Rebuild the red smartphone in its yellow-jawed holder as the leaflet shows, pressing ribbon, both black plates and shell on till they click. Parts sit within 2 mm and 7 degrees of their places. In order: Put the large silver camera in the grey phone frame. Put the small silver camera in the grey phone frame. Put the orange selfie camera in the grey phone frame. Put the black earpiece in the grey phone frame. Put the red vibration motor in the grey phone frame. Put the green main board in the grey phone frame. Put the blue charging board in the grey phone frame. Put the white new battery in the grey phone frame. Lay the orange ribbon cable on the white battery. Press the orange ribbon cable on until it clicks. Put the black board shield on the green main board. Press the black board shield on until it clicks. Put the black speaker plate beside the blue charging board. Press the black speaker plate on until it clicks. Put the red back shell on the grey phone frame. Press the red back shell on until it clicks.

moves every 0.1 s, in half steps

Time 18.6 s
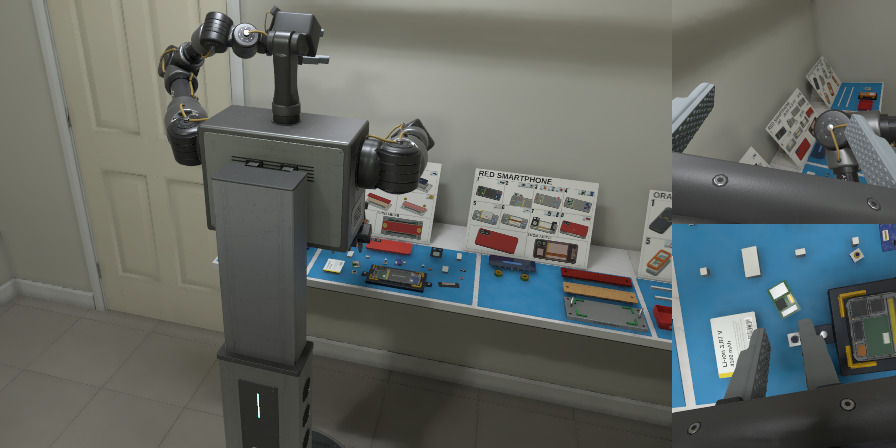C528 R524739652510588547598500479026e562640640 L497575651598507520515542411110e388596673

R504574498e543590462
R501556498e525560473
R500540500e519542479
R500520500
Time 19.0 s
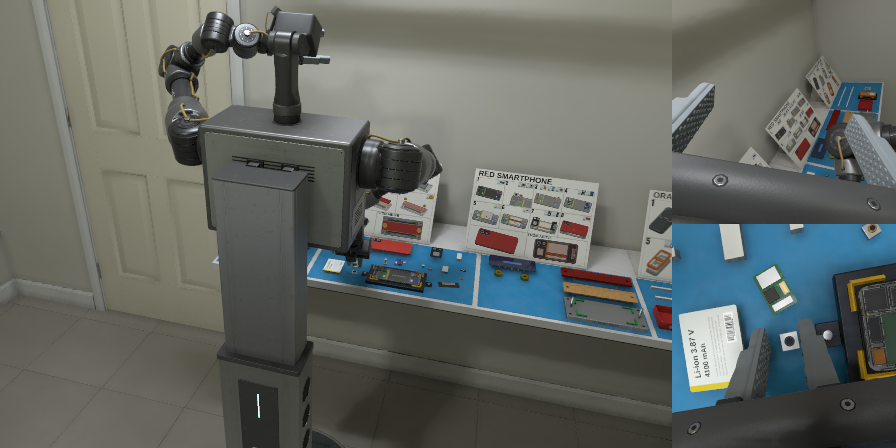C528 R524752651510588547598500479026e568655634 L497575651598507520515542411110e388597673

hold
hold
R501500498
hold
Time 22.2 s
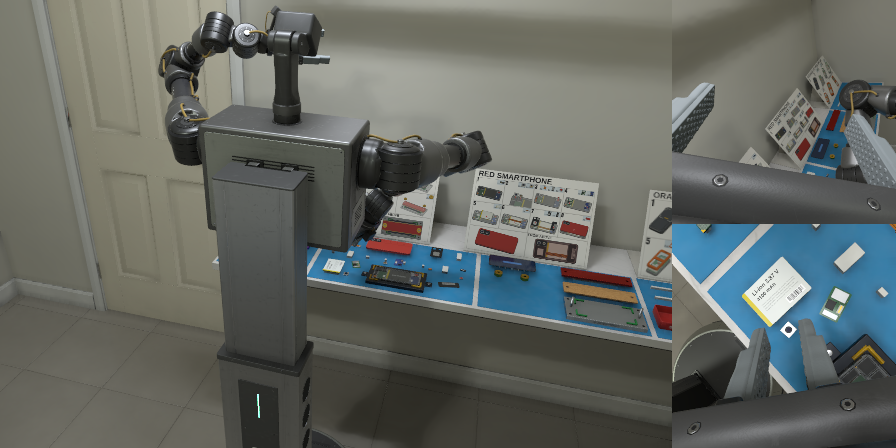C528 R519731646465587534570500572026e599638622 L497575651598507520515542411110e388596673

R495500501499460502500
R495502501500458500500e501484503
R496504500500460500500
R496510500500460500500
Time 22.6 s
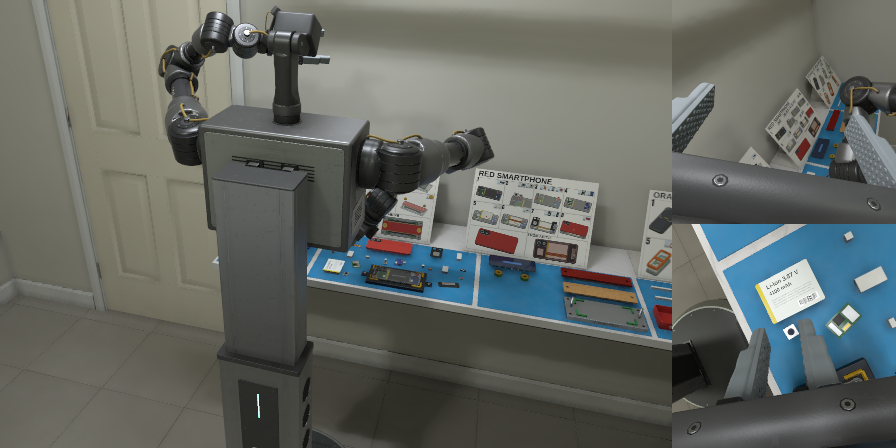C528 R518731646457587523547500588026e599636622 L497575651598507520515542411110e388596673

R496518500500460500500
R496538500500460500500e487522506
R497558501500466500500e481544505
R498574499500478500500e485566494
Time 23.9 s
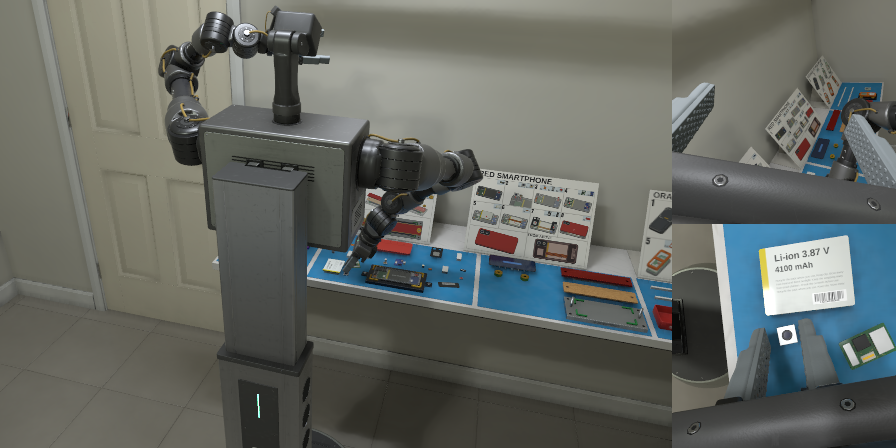C528 R517753646452587508517500599026e594652621 L497575651598507520515542411110e388596673

R499514502
R497520501
R498518499
R498512499
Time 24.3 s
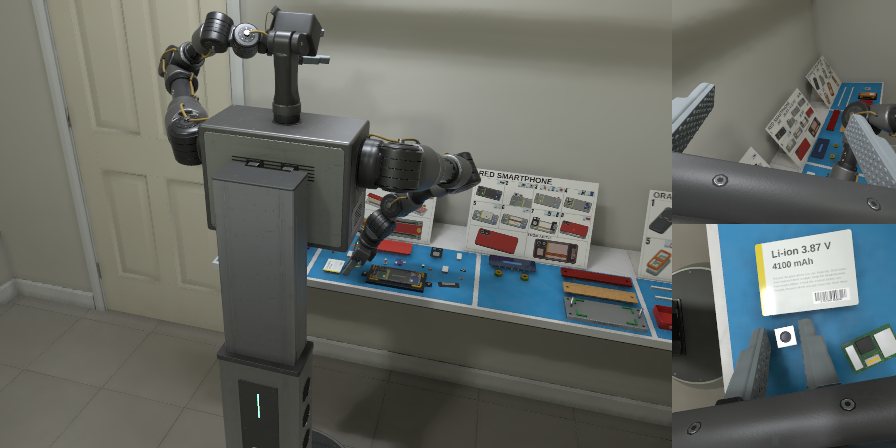C528 R516756647452587508517500599026e593654621 L497575651598507520515542411110e388596673

R500506500
hold
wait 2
R500498500500500500488
hold
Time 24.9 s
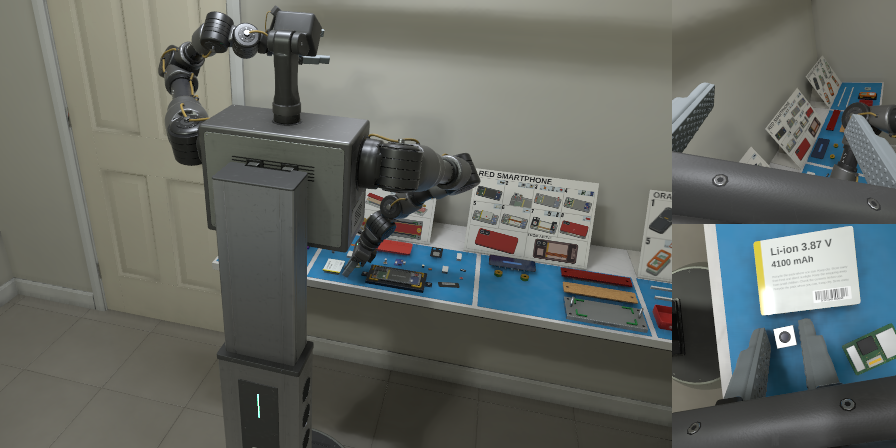C528 R516757647452587508517500599026e593655621 L497575651598507520515542411110e388596673

hold
hold
hold
hold
R500488500500500500496
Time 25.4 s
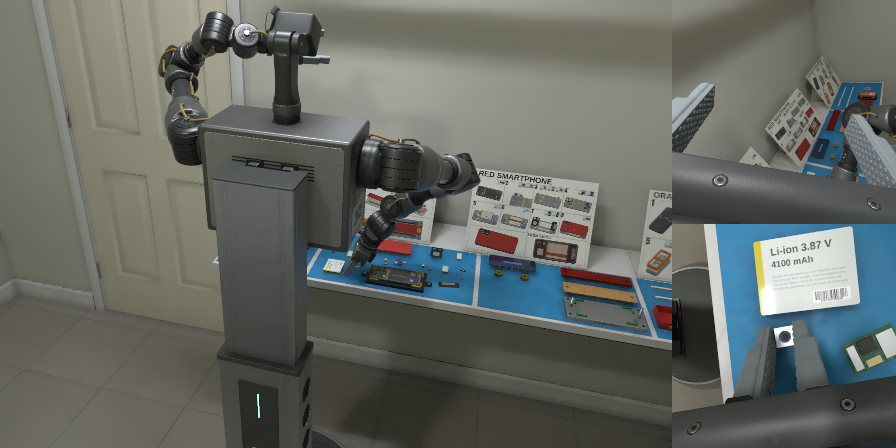C528 R516756647452587508517500599016e593655621 L497575651598507520515542411110e388596673

R501468498
R504450500500508500500
R512446503500522500500
R519454504500534500500
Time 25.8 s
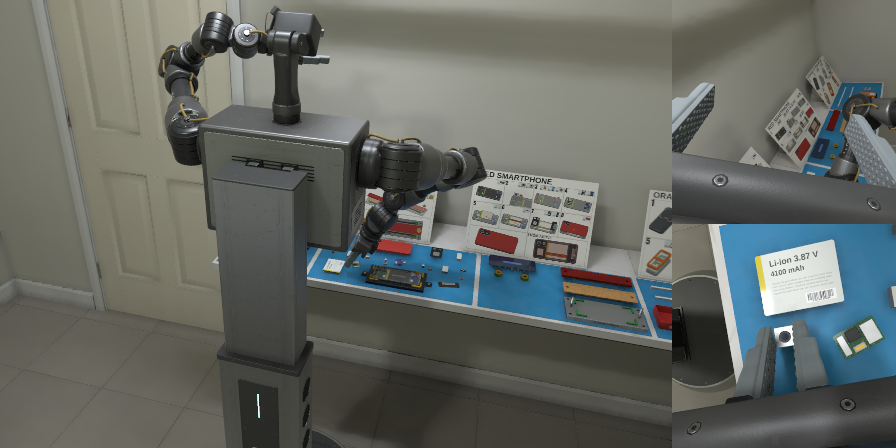C528 R518747647453588513526500596016e597650620 L497575651598507520515542411110e388596673

R521470503499538502500
R523484504499540502500
R523494504500540500500
R522498506500540500500
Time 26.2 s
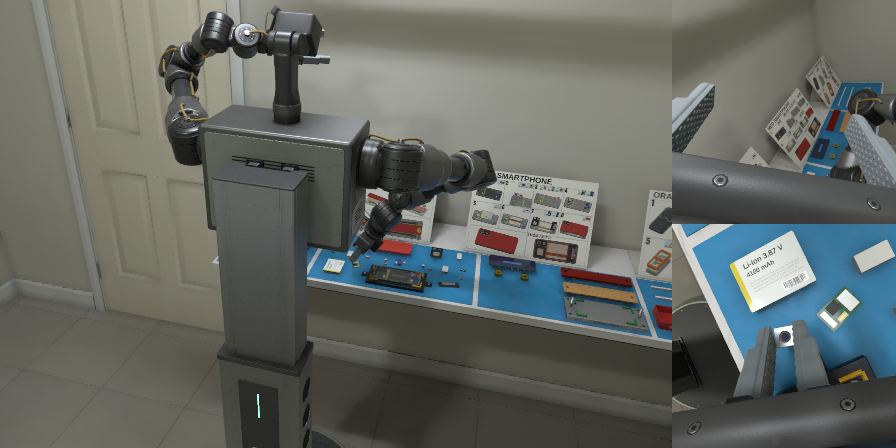C528 R523744648458587525552500585016e602649615 L497575651598507520515542411110e388596673

R523500504500540500500e511508485
R523500504500540500500
R523500504500540500500
R523500504500540500500
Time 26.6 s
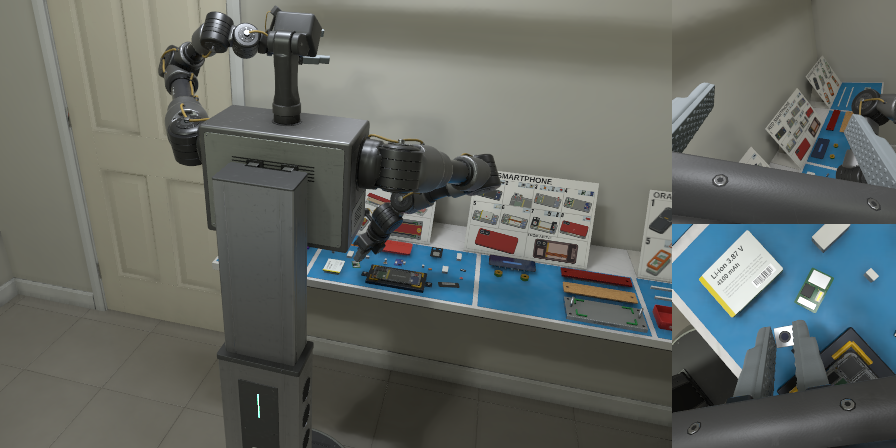C528 R527744649467587535574501568016e605651612 L497575651598507520515542411110e388597673

R524500502501540498500
R524500502501540498500
R524500502500540500500
R524500502500540500500
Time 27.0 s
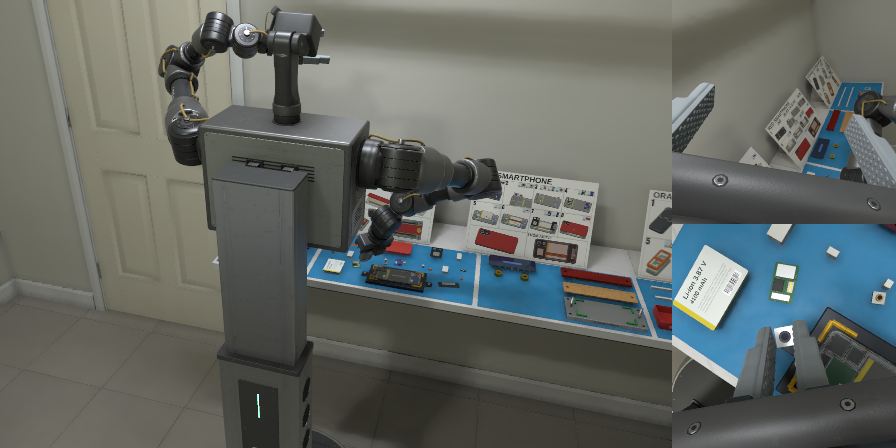C528 R532744649478587543590501544016e606653610 L497575651598507520515542411110e388597673

R523500504500540500500
R523500504500540500500
R524500502500540500500e485502514
R524500502501540498500e483502518
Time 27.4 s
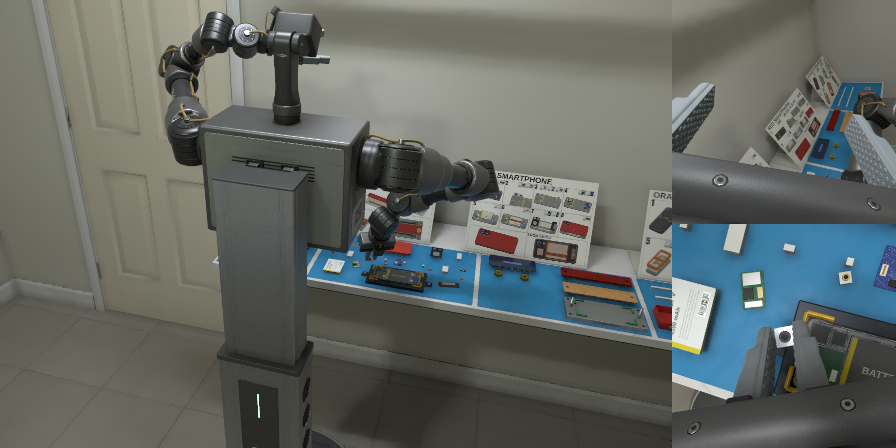C528 R537744650491587548598501517016e604655610 L497575651598507520515542411110e388597673

R524500502499540497500
R524502502498540499500
R524506502500540500500
R522510501500538500500
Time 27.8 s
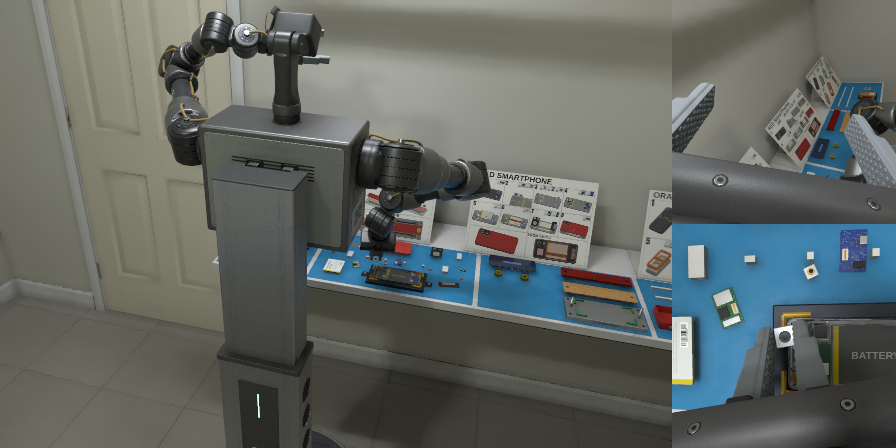C528 R542744651504587549599501490016e600657614 L497575651598507520515542411110e388596673

R521514500500534500500
R516520500498526499500
R510526499499516497500
R504524500
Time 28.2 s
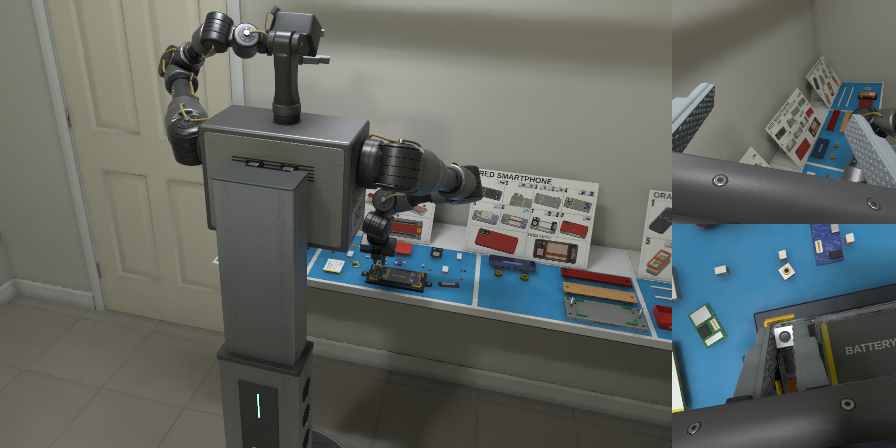C528 R545749651513587547597500474016e596661615 L497575651598507520515542411110e388596673

R503514499500502500500
hold
hold
hold
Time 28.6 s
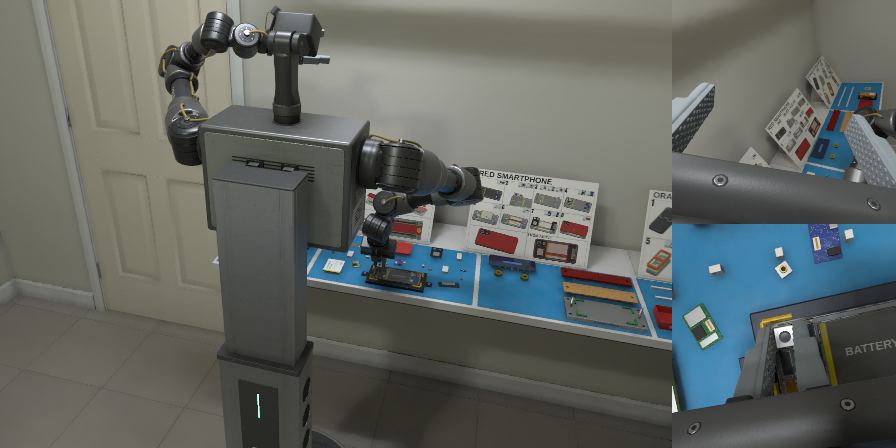C528 R545750651513588547596500474016e596662614 L497574651598507520515542411110e388596673

R498506499
R498512499
R498514499
R500510500
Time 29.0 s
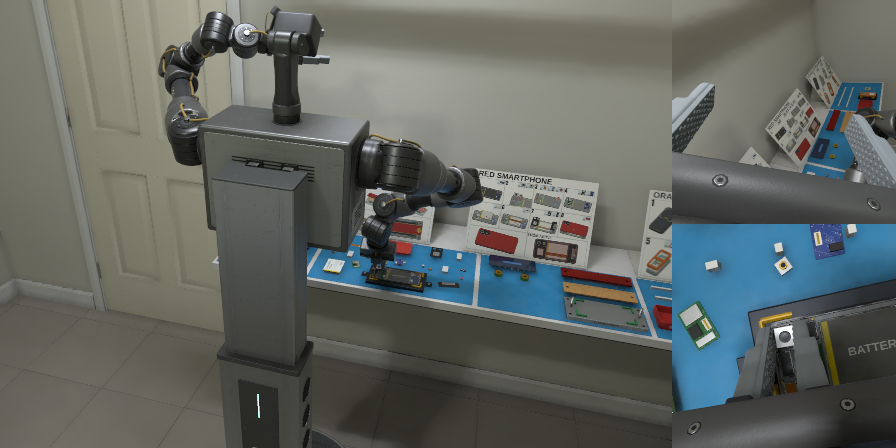C528 R545752651513588547596500474016e596663614 L497575651598507520515542411110e388596673

hold
hold
hold
R500500500500500500510
R500500500500500500505
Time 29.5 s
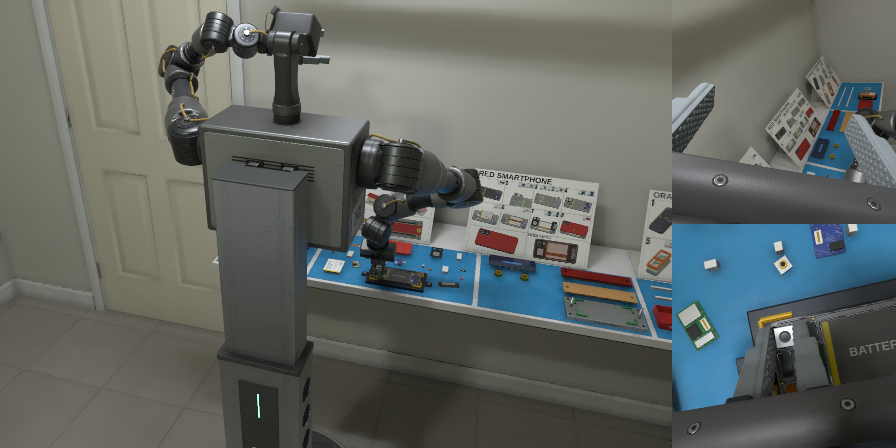C528 R545752651513588547596500474017e596663614 L497575651598507520515542411110e388596673

hold
hold
R500492500
R503480499
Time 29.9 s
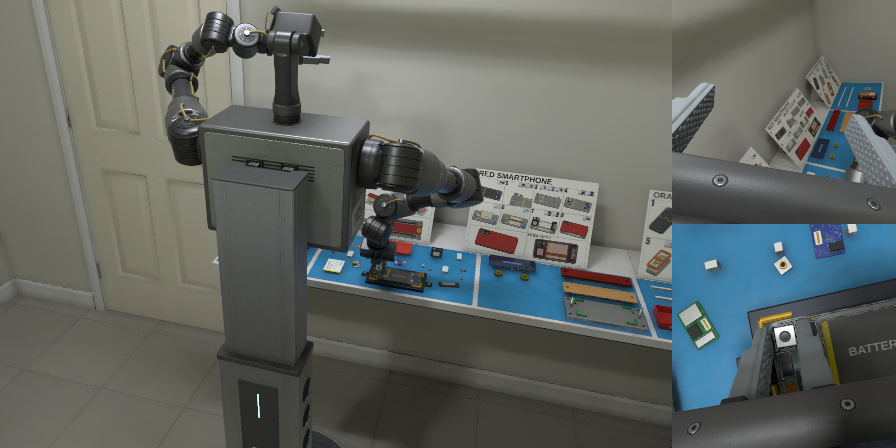C528 R545751651512588547597500474021e596663614 L497575651598507520515542411110e388596673

R505476499
hold
hold
hold
R504488509500494500500
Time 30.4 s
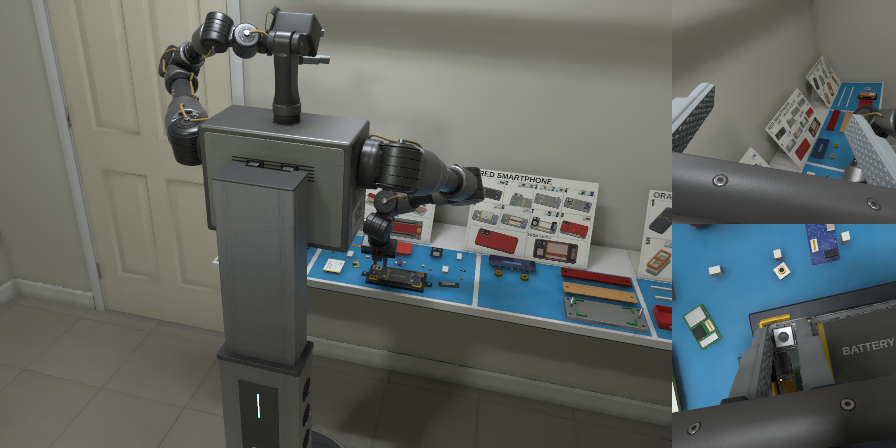C528 R545749650512588547596500474021e597661614 L497575651598507520515542411110e388596673

R508476523501488498500
R515478546503480499500
R523490564502472501500e534460490
R525504568502470501500
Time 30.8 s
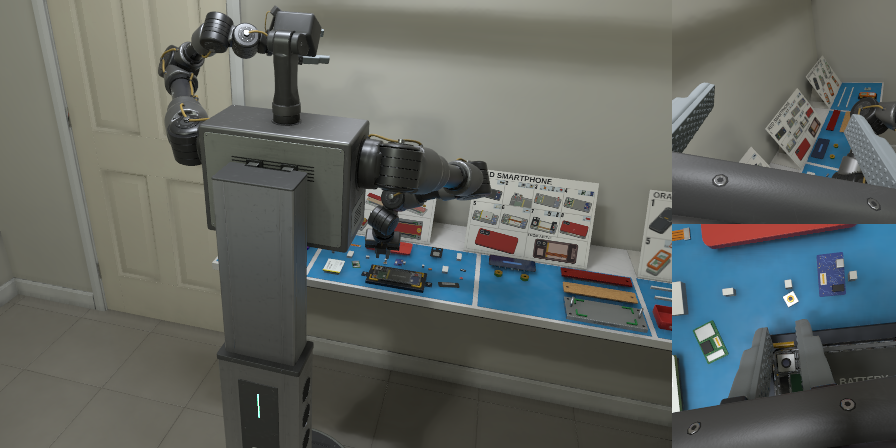C528 R548746658507587549599500486021e601655613 L497575651598507520515542411110e388597673

R522514561502472501500
R513526538502482501500
R507528516
R502520501
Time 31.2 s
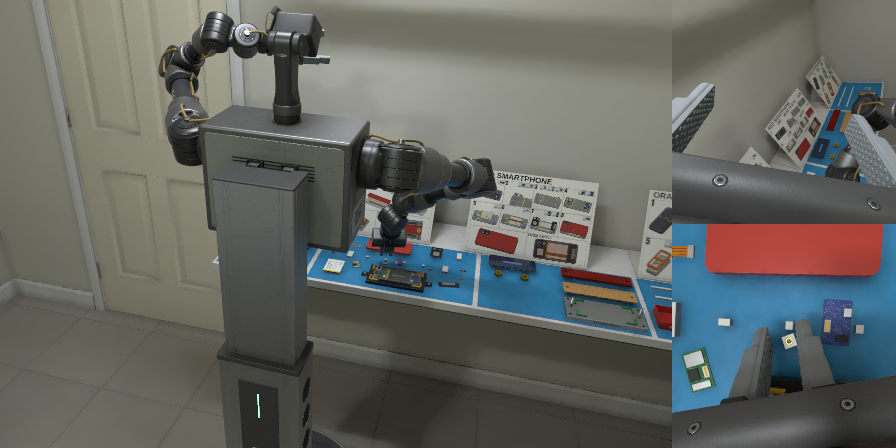C528 R551750667500587549600500499021e603655612 L497575651598507520515542411110e388597673

R500506500
hold
hold
R500502500504496500500
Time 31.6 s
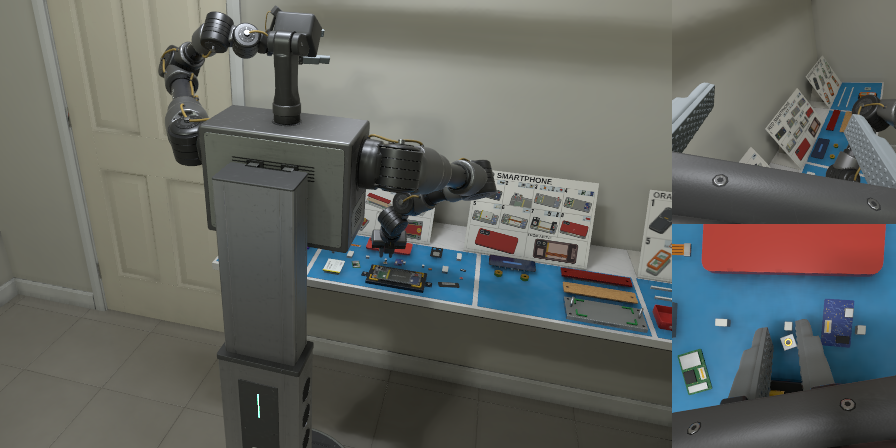C528 R551751667500587550600500500021e603655612 L497575651598507520515542411110e388597673

R498502499512492500500
R499504497516488500500
R499504497521486500500
R499504497520486502500
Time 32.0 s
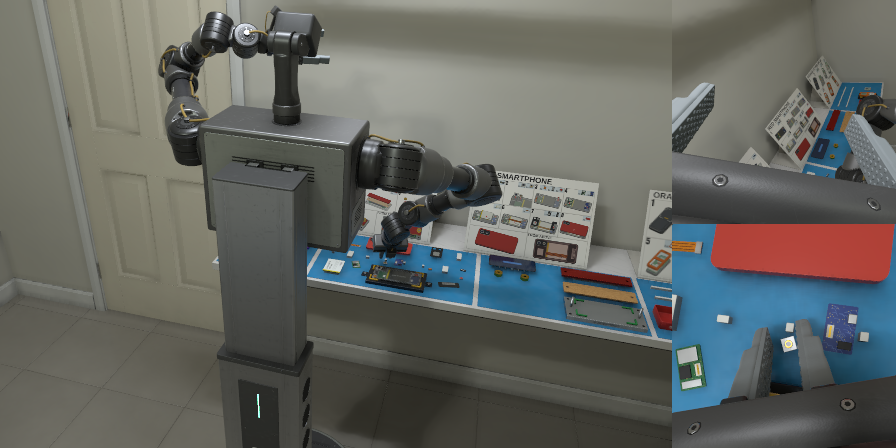C528 R551752667495580559600500508021e606657608 L497575651598507520515542411110e388597673

R499502497520488502500
R498502499515490502500
R500502500511494502500
R500500500506496501500
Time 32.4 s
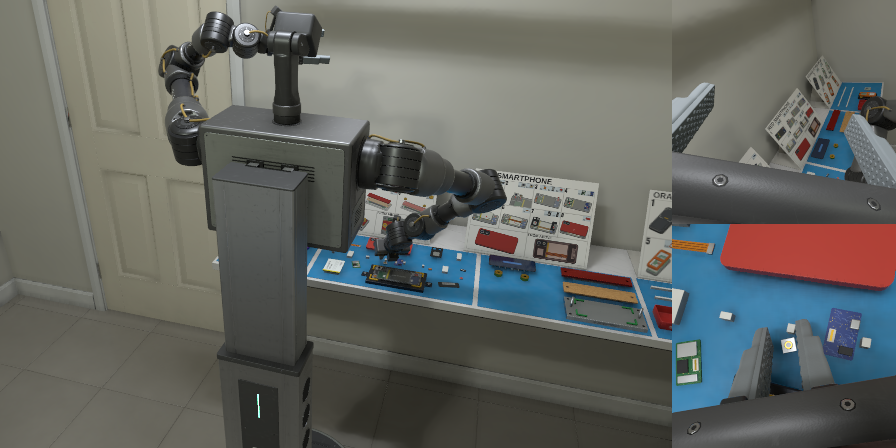C528 R551752667491575566599500514021e608660604 L497575651598507520515542411110e388597673

hold
hold
hold
R500510500
R500518500
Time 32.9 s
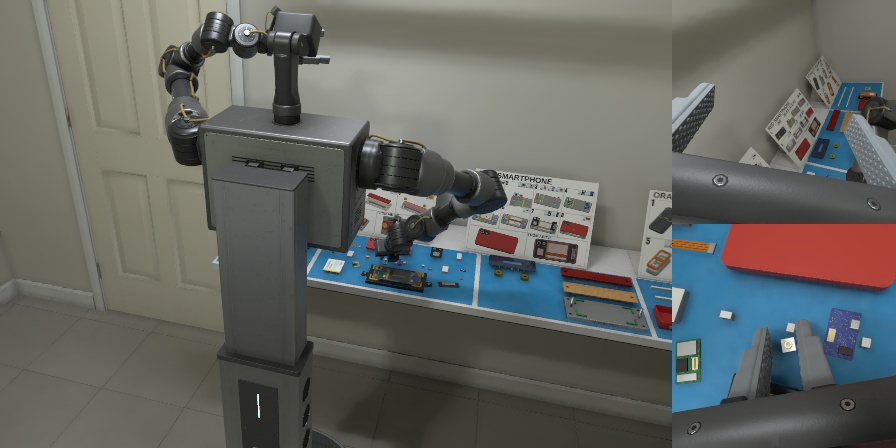C528 R551753666490574566599500514021e608660603 L497575651598507520515542411110e388597673

R498520499e494522490
R500516500e496522486
R500510500e499514490
hold
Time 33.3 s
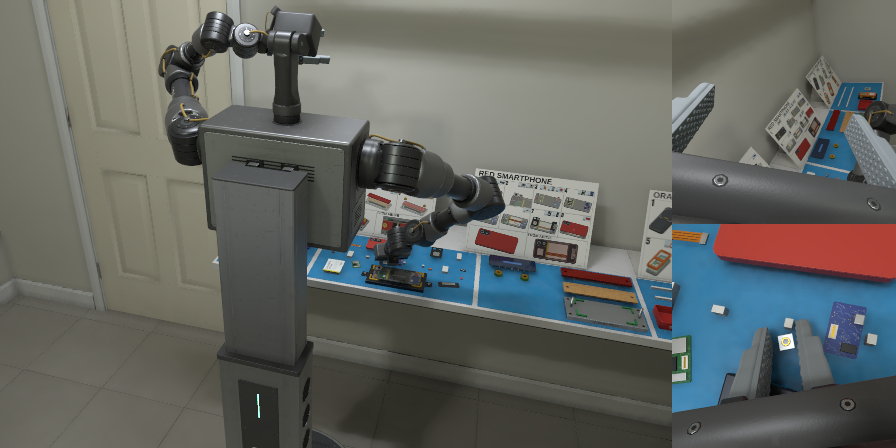C528 R551756666490574566599500514021e607664601 L497575651598507520515542411110e388596673

hold
hold
R500500500500500500489
hold
hold
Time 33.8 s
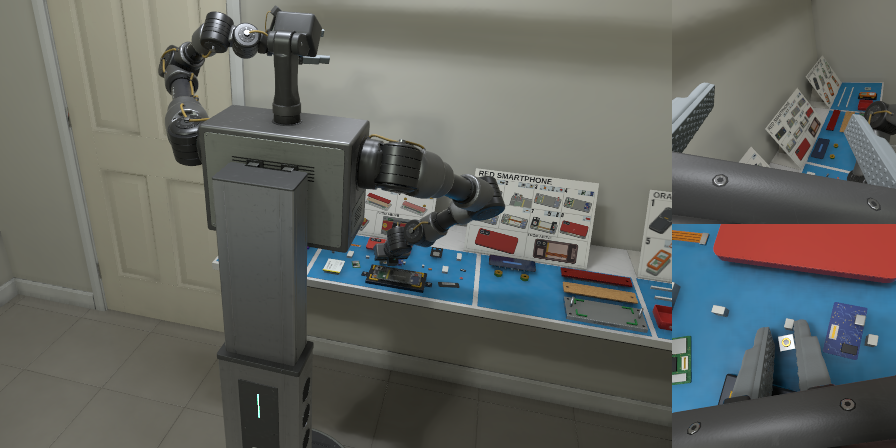C528 R551756667490574566599500514013e607664601 L497575651598507520515542411110e388596673

hold
R500500500500500500497
hold
R500488500500500500497
R499464497500498500500
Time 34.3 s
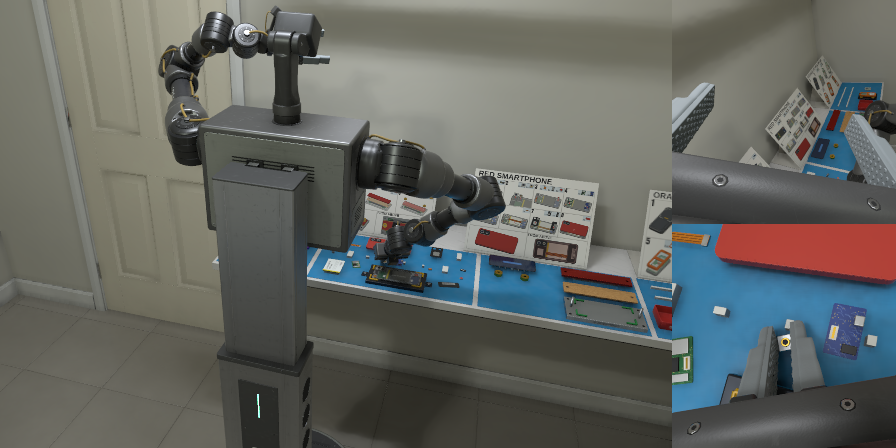C528 R551755667490574566599500515012e607664601 L497575651598507520515542411110e388597673

R500448493500490500500
R498448487500476500500
R497460482500464500500
R497474482500460500500
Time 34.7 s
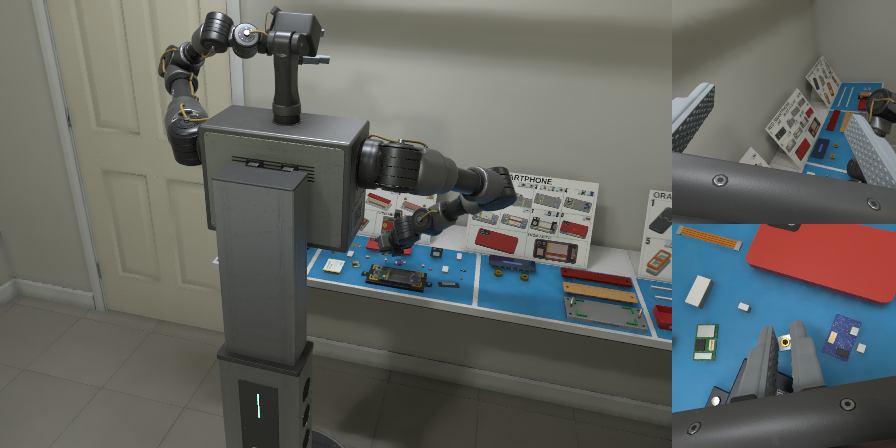C528 R550745664479574564595500532012e613656599 L497574651598507520515542411110e388597673

R496486479500458500500
R494496478500456500500e518484481
R496498479500458500500e517490480
R496500479499458502500
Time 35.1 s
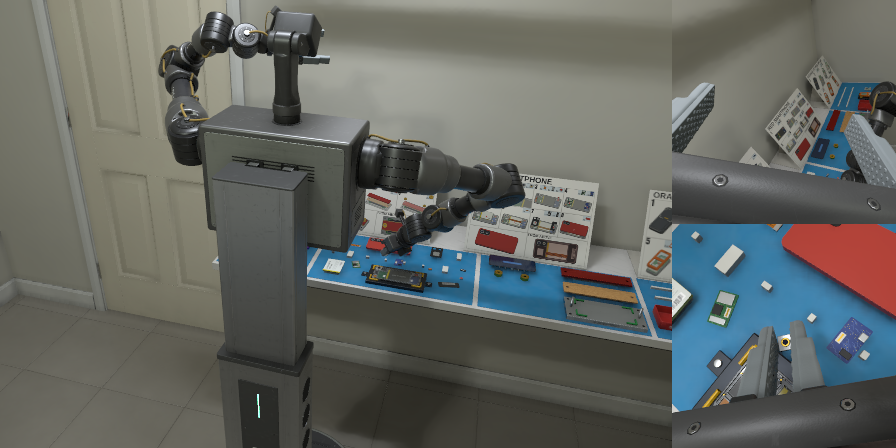C528 R549744660461574555581500558012e617652595 L497575651598507520515542411110e388597673

R497500477499458502500
R497500477500458500500
R496500479500458500500
R496500479500458500500e502494501
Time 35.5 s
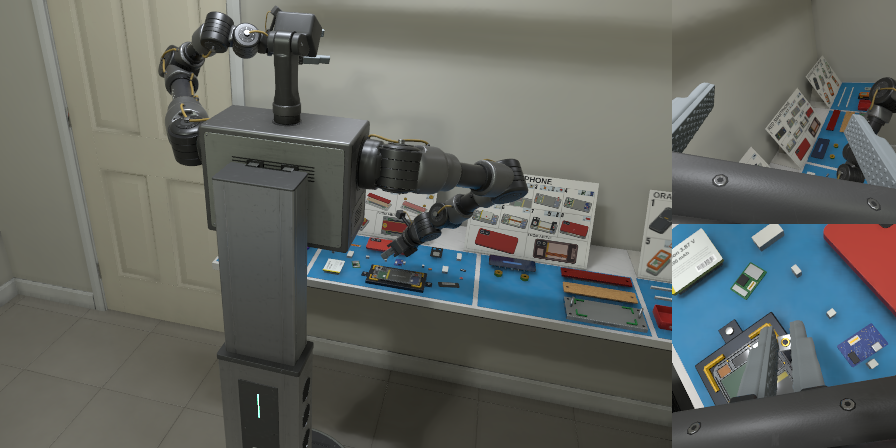C528 R549744655447574541561500579012e618649595 L497575651598507520515542411110e388597673

R496500479500458500500
R498504476500458500500
R497508477500460500500
R498514480500464500500
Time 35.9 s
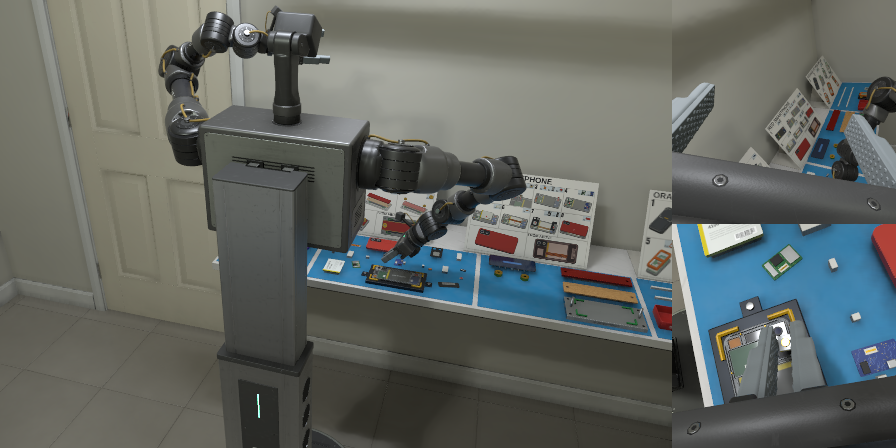C528 R548746651437574524536500593012e617647598 L497574651598507520515542411110e388597673

R498520487498474499500e487510515
R498528492498484499500e487524506
R499526495
R501514498500498500500
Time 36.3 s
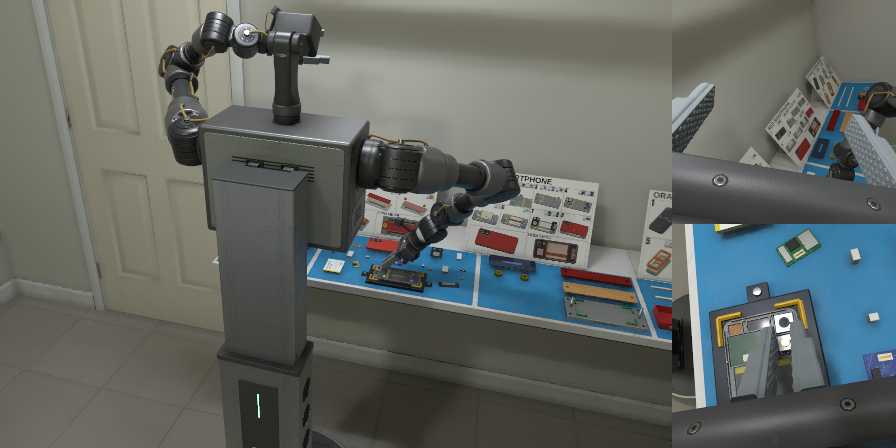C528 R548750649435574517526500596012e615651600 L497575651598507520515542411110e388597673

hold
hold
hold
R498506499
R498512499
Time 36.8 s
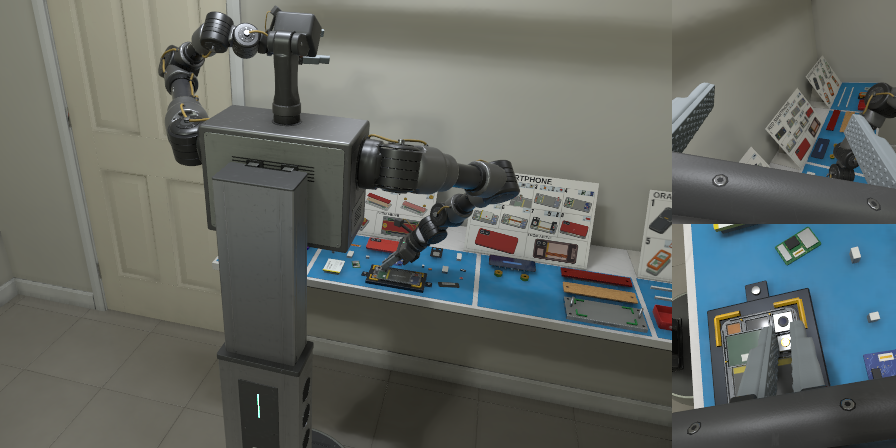C528 R548751649435574517526500597012e614651600 L497575651598507520515542411110e388597673

R500510500
hold
hold
hold
R500500500500500500505
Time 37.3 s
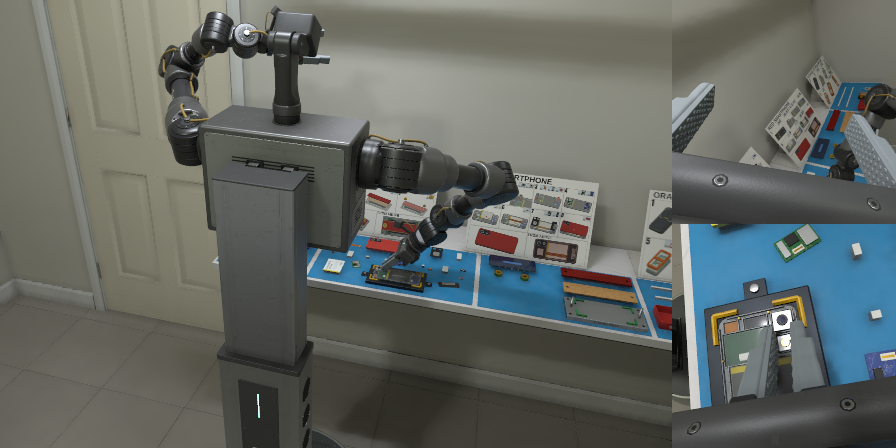C528 R548752649435574517526500597012e614652600 L497575651598507520515542411110e388597673

hold
hold
hold
R500492500
R501480503
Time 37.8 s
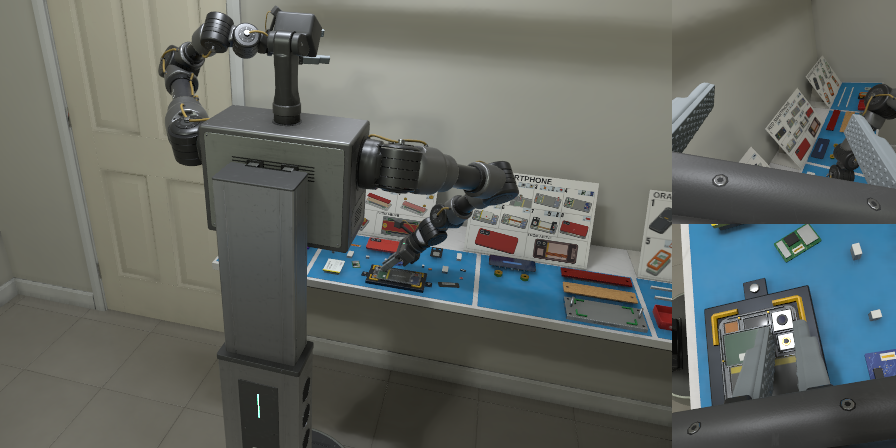C528 R548752649435574517526500597017e614652600 L497575651598507520515542411110e388597673

R501476505
hold
R500496500
hold
hold
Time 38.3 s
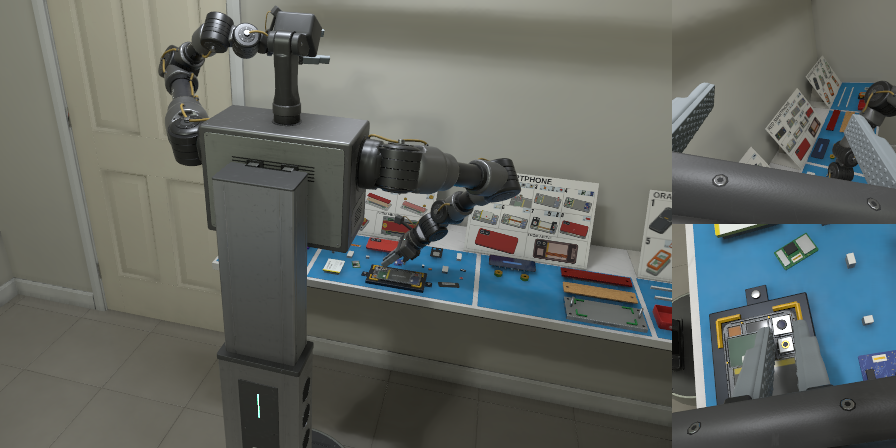C528 R548749650435574517526500597017e615650600 L497575651598507520515542411110e388597673

R502482501500504500500
R506468501500512500500
R514468504501524498500
R519480504499532497500
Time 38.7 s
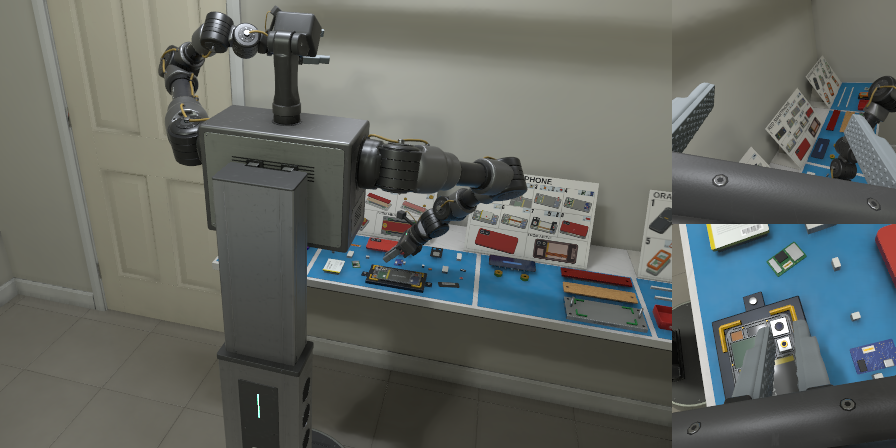C528 R550744650438575525537500593017e618647596 L497575651598507520515542411110e388597673

R522488506498538496500
R524494507498540496500
R524498507499542497500
R524500507499542497500
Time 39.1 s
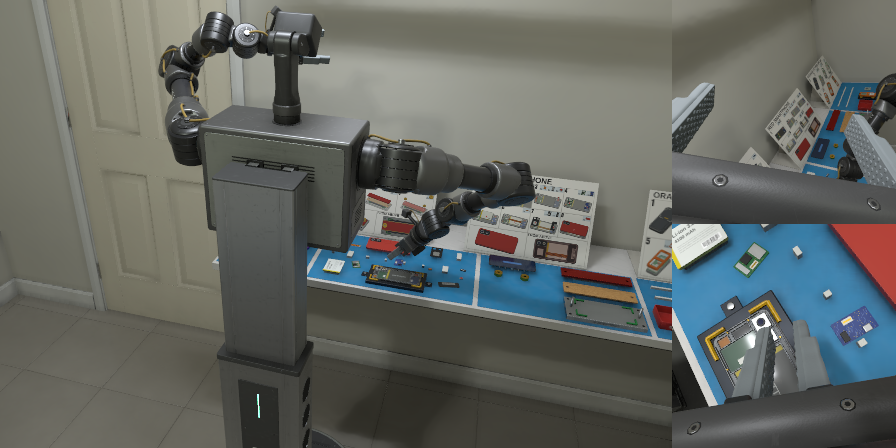C528 R555742652449577540562500579017e622648589 L497575651598507520515542411110e388597673

R523500504497542498500
R522498506497540498500
R525500505497542498500
R525500505499542497500
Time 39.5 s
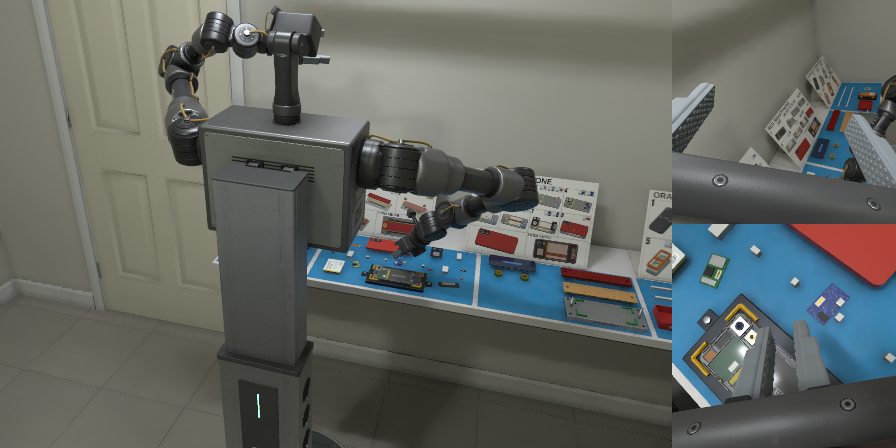C528 R560742653464578550582501558017e623650585 L497575651598507520515542411110e388597673

R525500505499542497500e501504494
R525500505497540498500e499500502
R526500508497540498500
R525502505497542498500
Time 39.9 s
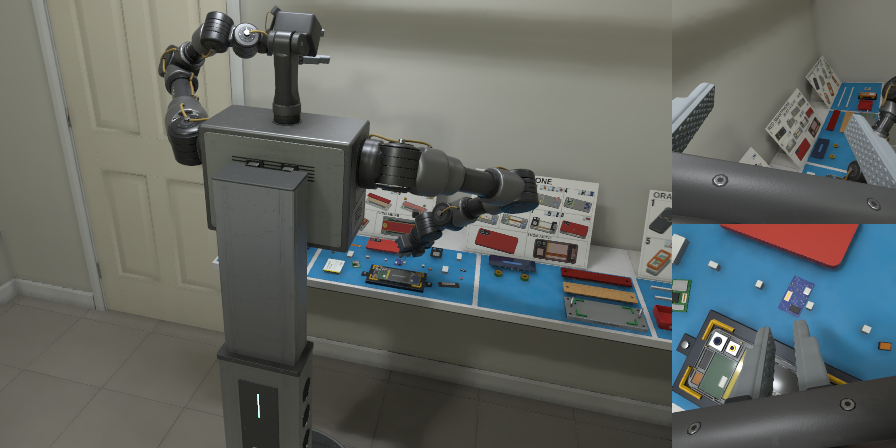C528 R565743654480580557595500532017e623650584 L497574651598507520515542411110e388596673

R525500505497542498500
R525500505496540500500
R525500505496540500500
R525500505497542498500
